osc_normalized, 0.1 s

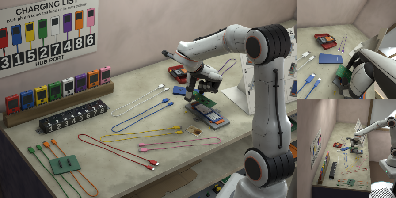R 465 -368 50, 1 -2 -100, -21 -98 1, 22, tips 24 36 155, 24 96 157, 9 63 91, -14 59 82, -31 59 75. Camera -144 1156 1139, 39 -72 -57, -85 -52 8

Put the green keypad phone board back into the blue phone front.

[-0.074, 0.030, -0.031, -0.001, 0.001, -0.052, 0.90, 0.000, 0.000, 0.000, 0.000, 0.000, 0.000, 0.000, 0.000, 0.000, 0.000, 0.000, 0.000, 0.000, 0.000, 0.000]
